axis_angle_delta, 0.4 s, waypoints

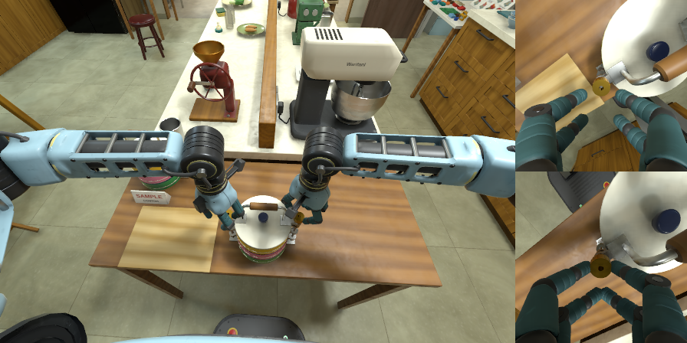R 394 -93 177, 0 -1 -100, 55 83 -1, 19, tips 19 -18 130, 19 17 131, -19 6 127, -19 -5 127. L 361 108 197, 0 0 -100, -55 -83 0, 33, tips 19 25 131, 19 -25 131, -19 -25 131, -19 25 131. Base. Head 4 53. Camera 129 5 683, 60 4 -80, 6 -100 0

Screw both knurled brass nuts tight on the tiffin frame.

right position: 0.0 0.0 -0.4; rotation: 0.88 -0.34 -0.33 0.1; gripper: 0.4; thumb: 0.0 1.8 -0.7; index: 0.0 -2.8 -1.4; middle: 0.0 -1.4 -0.8; ring: 0.0 1.4 -0.8
left position: 0.0 0.0 -0.4; gripper: 3.3; thumb: 0.0 -0.1 0.0; index: 0.0 0.2 0.0; middle: 0.0 0.2 0.0; ring: 0.0 -0.1 0.0
head: -0.1 -0.1
